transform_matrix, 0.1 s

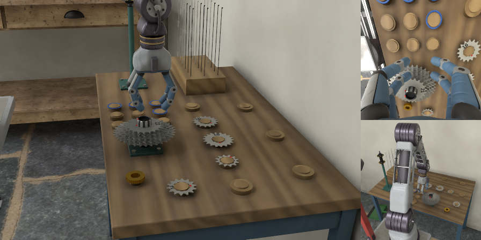R 759 85 86, -1 4 -100, 100 -3 -1, 42, tips 19 -29 147, 18 29 147, -18 29 147, -18 -29 147. Base. Camera 598 -937 519, 20 88 -42, 98 -22 1
matrix: 0.031 0.999 -0.010 0.759 0.999 -0.030 0.041 0.085 0.041 -0.011 -0.999 0.086; gripper: 0.042; thumb: 0.019 -0.029 0.147; index: 0.018 0.029 0.147; middle: -0.018 0.029 0.147; ring: -0.018 -0.029 0.147
base: 0.000 0.000 0.000

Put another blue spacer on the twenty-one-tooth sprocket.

matrix: 0.030 1.000 -0.002 0.780 0.999 -0.030 0.025 0.140 0.025 -0.003 -1.000 0.069; gripper: 0.043; thumb: 0.019 -0.029 0.146; index: 0.018 0.029 0.146; ring: -0.018 -0.030 0.146
